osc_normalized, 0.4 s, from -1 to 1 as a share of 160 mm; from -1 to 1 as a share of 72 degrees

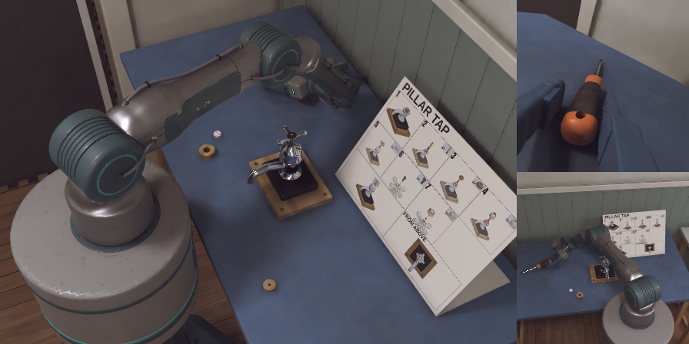R 576 465 841, -34 88 -32, 92 38 5, 45. Base. Camera 31 -766 2000, 23 60 -77, 93 -37 -1

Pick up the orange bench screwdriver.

[-0.004, -0.001, 0.002, 0.001, -0.003, -0.001, 1.00, 0.000, 0.000, 0.000]
